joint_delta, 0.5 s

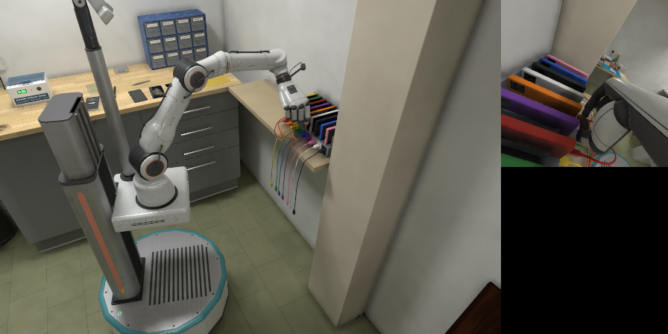R joints -27 32 69 -77 106 82, 705 141 981, 16 -8 -98, 17 -98 11, 0, tips 24 53 154, 27 77 156, 10 64 89, -15 61 79, -31 59 72. Torso joints 392. Base. Camera 271 -1059 1728, 13 78 -61, 98 -18 -1

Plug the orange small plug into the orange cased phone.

R501510485498503493501t504518492i504480486m500500500r500501500l501500500 B500500500
